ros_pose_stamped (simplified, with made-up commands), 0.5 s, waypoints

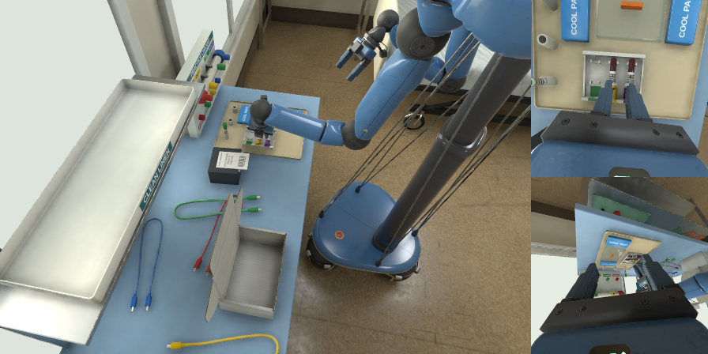R 359 -62 1057, 30 51 -80, -86 51 0, 78. L 490 294 905, 24 -33 -91, -91 -41 -9, 26. Base. Camera -78 983 1860, 36 -45 -81, -78 -63 1
right_pose: {position: {x: 0.3587, y: -0.0620, z: 1.0567}, orientation: {x: -0.471, y: 0.825, z: 0.156, w: 0.272}}
right_gripper: {position: 0.0777}
left_pose: {position: {x: 0.4896, y: 0.2936, z: 0.9053}, orientation: {x: 0.816, y: -0.539, z: 0.194, w: 0.073}}
left_gripper: {position: 0.0263}
base: {forward: 0.0000, left: 0.0000, turn_left: 0.000}

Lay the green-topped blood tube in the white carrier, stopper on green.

right_pose: {position: {x: 0.3586, y: -0.0620, z: 1.0567}, orientation: {x: -0.471, y: 0.825, z: 0.156, w: 0.272}}
left_pose: {position: {x: 0.5224, y: 0.3009, z: 0.9100}, orientation: {x: 0.779, y: -0.621, z: 0.053, w: -0.070}}
left_gripper: {position: 0.0264}
base: {forward: -0.0001, left: 0.0000, turn_left: 0.000}
